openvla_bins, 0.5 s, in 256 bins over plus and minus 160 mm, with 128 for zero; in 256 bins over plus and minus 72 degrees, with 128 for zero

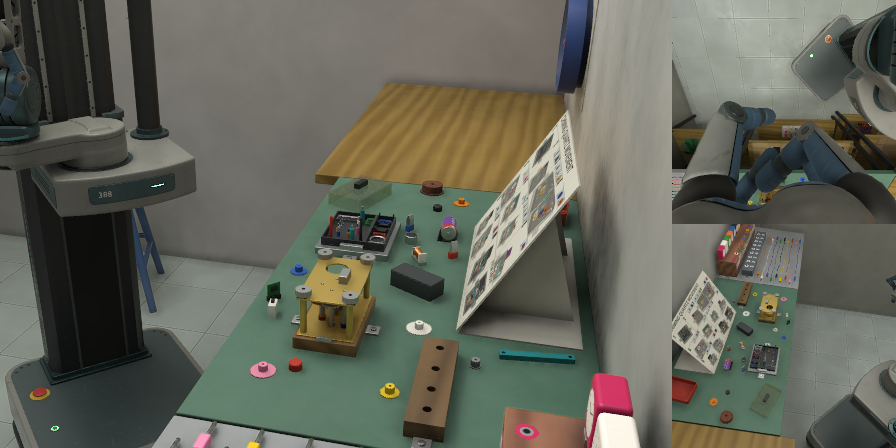R -569 -190 1243, -2 92 40, 85 -20 49, 39, tips 0 -29 157, -23 0 99, 0 30 157, -21 0 124. Base. Camera 617, 2 -92 -40

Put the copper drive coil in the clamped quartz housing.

129 128 128 128 128 128 63 128 128 128 128 128 128 128 128 128 128 128 128 162 128 128
